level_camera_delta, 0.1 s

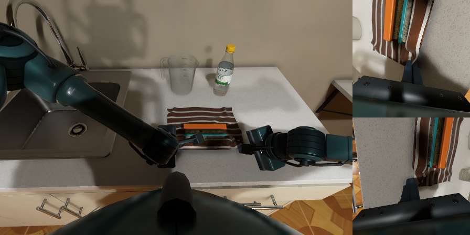R 217 473 287, -24 85 46, -29 -52 80, 0. L -18 475 299, 7 85 53, 0 53 -85, 2. Base. Head 0 48. Camera 1404, 0 74 67, 100 0 0

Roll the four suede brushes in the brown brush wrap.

R500499499500500500506 L500497499500500500501 B500500500 E500500
